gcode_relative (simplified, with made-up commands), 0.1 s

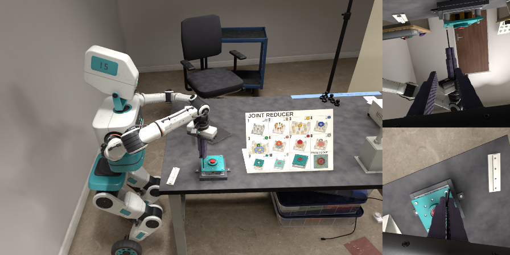R 478 -283 144, 0 0 -100, -85 53 0, 3. L 461 -54 162, 0 -100 -1, 100 0 0, 36. Base. Camera 451 -1253 990, -2 82 -57, 100 -2 -6

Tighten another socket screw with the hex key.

T1 G91 G1 X0.0 Y0.2 Z0.7 A0.1 B0.0 C12.4 S0.0
